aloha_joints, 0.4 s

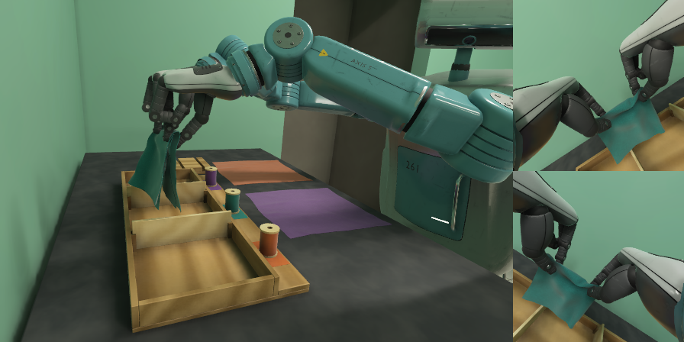R joints 109 20 -75 67 51 -54 54, 787 -74 995, 36 26 -90, 92 3 38, 0, tips 15 33 125, 18 47 124, 6 44 66. L joints 105 9 -65 60 42 -59 52, 787 11 996, 35 -26 -90, -93 4 -38, 1, tips 15 -27 124, 18 -42 122, 6 -44 67. Torso joints 143. Base. Camera 853 507 1087, -39 -88 -28, -92 39 7
[1.829, 0.150, -1.129, 1.049, 0.727, -1.024, 0.900, 0.01, 0.015, -0.027, 0.124, 0.018, -0.042, 0.122, 0.006, -0.044, 0.067, 1.902, 0.348, -1.307, 1.169, 0.886, -0.944, 0.941, 0.00, 0.015, 0.033, 0.125, 0.018, 0.047, 0.124, 0.006, 0.044, 0.066, 0.143, 0.000, 0.000, 0.000]

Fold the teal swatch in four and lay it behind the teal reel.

[1.827, 0.160, -1.127, 1.062, 0.727, -1.027, 0.903, 0.00, 0.015, -0.031, 0.123, 0.018, -0.041, 0.122, 0.006, -0.044, 0.067, 1.904, 0.344, -1.308, 1.172, 0.882, -0.948, 0.946, 0.00, 0.016, 0.041, 0.123, 0.018, 0.042, 0.122, 0.007, 0.044, 0.066, 0.143, 0.029, -0.057, 0.003]
